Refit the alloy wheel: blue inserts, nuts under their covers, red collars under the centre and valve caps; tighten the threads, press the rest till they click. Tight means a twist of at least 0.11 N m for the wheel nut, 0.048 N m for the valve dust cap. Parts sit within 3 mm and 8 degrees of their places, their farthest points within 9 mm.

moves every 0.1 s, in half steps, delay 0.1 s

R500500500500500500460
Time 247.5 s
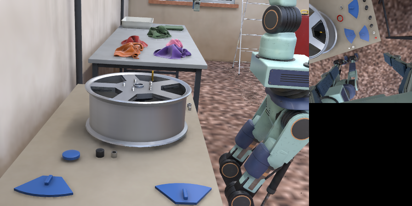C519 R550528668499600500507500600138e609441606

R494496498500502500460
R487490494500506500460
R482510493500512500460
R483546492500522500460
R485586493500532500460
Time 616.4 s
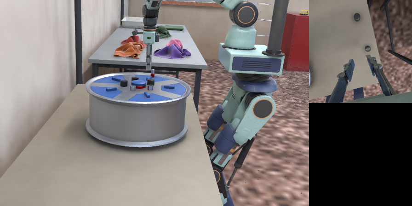C519 R497605701501600499505501600044e525476642

R500596541502504501500e472570554
R498576516e481552531
R498548503e490528513
R500520497e496510502
hold
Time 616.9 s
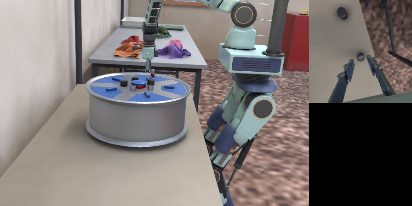C519 R497627711501600499508501600044e518493655

hold
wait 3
R498500499
hold
hold
hold
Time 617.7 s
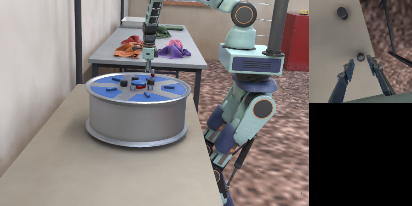C519 R497627711500600500508500600044e517493655

R502514501
R502528501
R500536500
R499534502
R500524500
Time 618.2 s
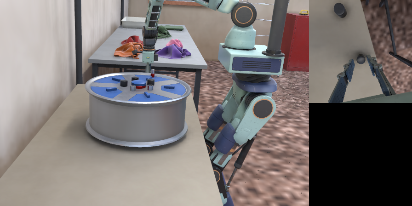C519 R497633711501600499508501600044e517496657

R500512500
R500504500
hold
hold
R500500500502500501460
R500500500500500500460
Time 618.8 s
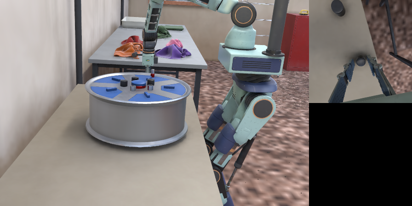C519 R497635711500600500508500600044e516499658

R500500500500500500460
R502500501500500500468
hold
hold
R500496500
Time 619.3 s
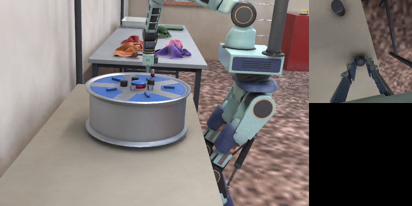C519 R497635711500600500508500600028e516498658

R500474500
R498444499
R499410489e517440462
R500388474e524424445
R501386450e532418431
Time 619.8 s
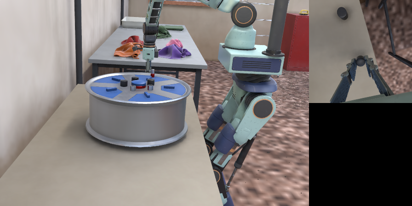C519 R497624710500600500508500600028e519490654

R502398427e538422420
R501410406498502499500
R501422396
R502436389500502497500
R501444383e557452412
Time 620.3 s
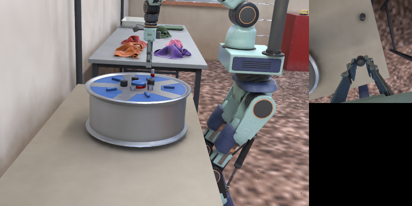C519 R497597689499600500509500600028e530468633

R500450378e560458415
R502458379e563464425
R502462376498502499500e565468431
R501466373e565472437
R500470372e563478443
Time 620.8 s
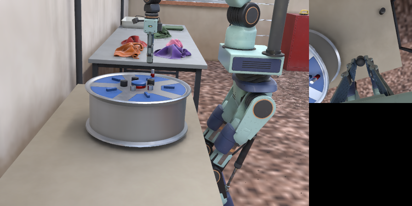C519 R498585660500600500509500600028e547457612

R501472373500500500500e564484449
R501474373499502502500e560488453
R501476373e555492457
R501480373e548498459
R500480372
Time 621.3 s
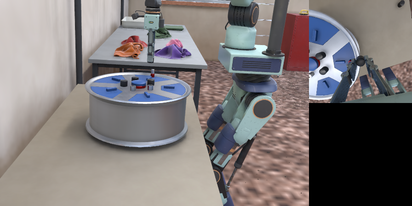C519 R499576622500600500511500599028e565453597

R501482370
R500486372499502502500
R501494373e527522453
R501500373
R501516380498502499500
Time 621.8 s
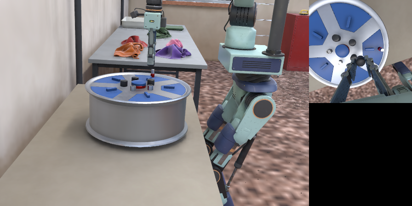C519 R500572587500600500512500599028e575456586

R501532399
R501544437
R502546476
R500530497e494514488
R499510502499500502500
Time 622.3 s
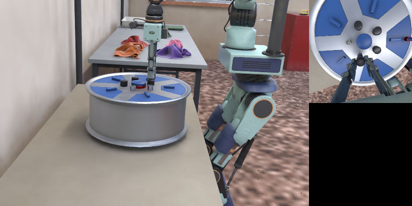C519 R501581565501600500513499599028e574465575

hold
hold
hold
hold
R497508500498500499500
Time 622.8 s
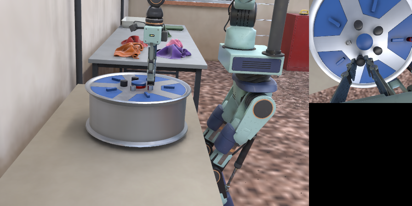C519 R501582565500600500513500599028e575465574

R496516502
R497516500
R500512500
hold
hold
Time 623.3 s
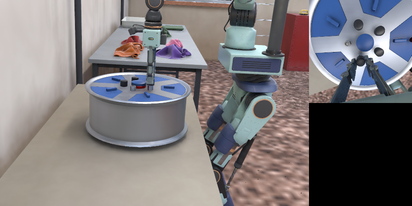C519 R500585565501600499513501599028e573467574

hold
R500504500
R500510500
R500514500
R500518500
R500520500
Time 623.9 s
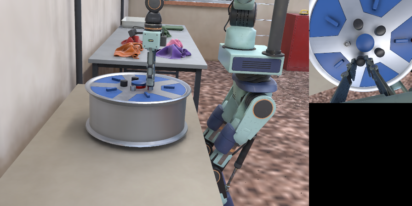C519 R500587565501600499513501599028e572467573

R500520500499500502500
R500518500
R500518500
R500526500
R500532500
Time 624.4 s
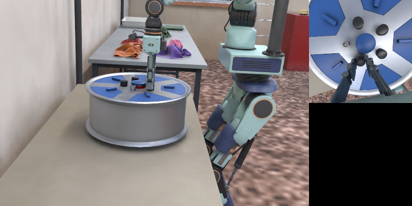C519 R500590565500600499513501599028e570469572

R500534500
hold
hold
hold
R500520500
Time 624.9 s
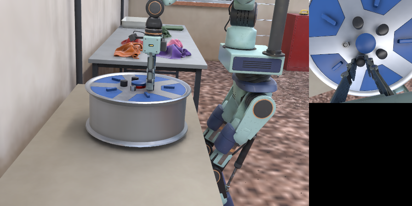C519 R500591565499600498513502599028e570469572

R500512500
R500504500
R500496500
R500494500
hold
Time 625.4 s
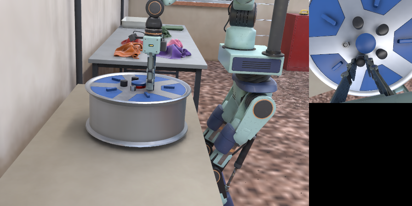C519 R500591565500600498513502599028e571468573

hold
R500494500501500498516
hold
hold
hold
R500490500
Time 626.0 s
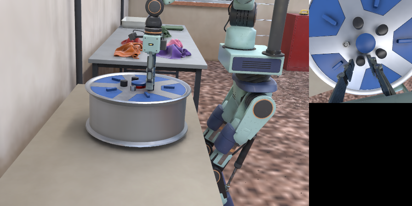C519 R500590565500600499513501599044e571468573

R500468500e513488506
R498458509e514482511
R494462523e506480518
R486472550e493480525
R478484582498498499500e476482530
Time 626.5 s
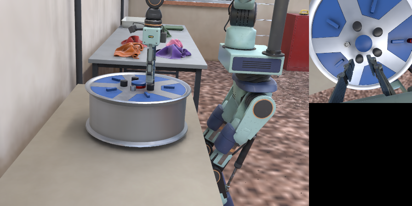C519 R500582567500600499513501599044e573465576

R469494606
R467502615
R467506615
R468510618503498500500e450504534
R466514619e447510532
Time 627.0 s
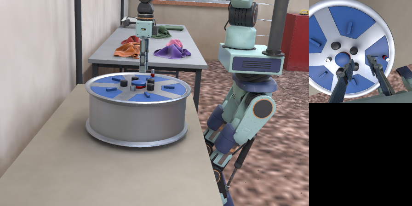C519 R492581594500600498512502599044e563461586

R468514618e443512536
R466514616e441514542
R467516615e441518545
R469518616e439522548
R467518615502498501500e439524551
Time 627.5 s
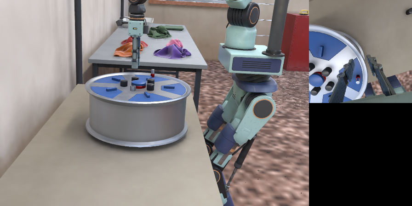C519 R482585627501600499511501599044e547464597

R467518615e441528555
R469520613e443532559
R467524615500498500500e443538565
R467526612e446542567
R467530615e448546571
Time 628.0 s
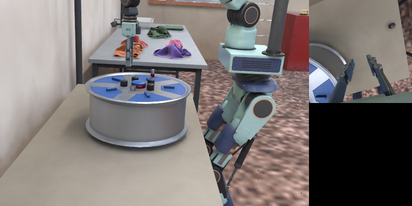C519 R473590658501600499509501600044e530473613

R470532612e454548573
R469538613e458556579
R467544609502498501500e462564580
R469552603e468570579
R471562597e473576578
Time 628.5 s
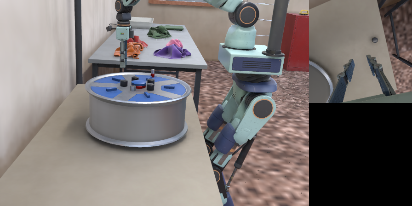C519 R464600689501600499508501600044e517489634

R475578585
R479592565
R486590540502498504500
R493572515
R497546500
